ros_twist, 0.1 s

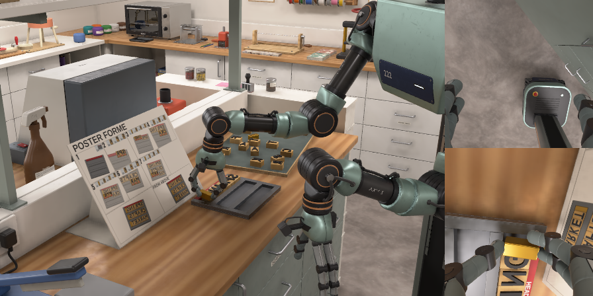R 576 -282 44, 10 -11 -99, 82 -55 15, 31, tips 0 -25 146, 12 18 145, -12 28 147. L 497 281 107, 0 0 -100, 0 -100 0, 126, tips 0 75 145, 12 -74 147, -12 -74 147. Base. Camera 962 1162 760, -27 -89 -36, -96 29 0

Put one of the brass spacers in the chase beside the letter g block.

right_twist: {linear: {x: -0.004, y: 0.005, z: -0.020}, angular: {x: 0.07, y: 0.07, z: 0.00}}
right_gripper: {position: 0.016}
right_thumb: {thumb_x: 0.000, thumb_y: 0.000, thumb_z: 0.000}
right_index: {index_x: 0.000, index_y: 0.000, index_z: 0.000}
right_middle: {middle_x: 0.000, middle_y: 0.000, middle_z: 0.000}
left_twist: {linear: {x: 0.000, y: 0.000, z: 0.000}, angular: {x: 0.00, y: 0.00, z: 0.00}}
left_gripper: {position: 0.126}
left_thumb: {thumb_x: 0.000, thumb_y: 0.000, thumb_z: 0.000}
left_index: {index_x: 0.000, index_y: 0.000, index_z: 0.000}
left_middle: {middle_x: 0.000, middle_y: 0.000, middle_z: 0.000}
cmd_vel: {linear: {x: 0.000, y: 0.000}, angular: {z: 0.00}}
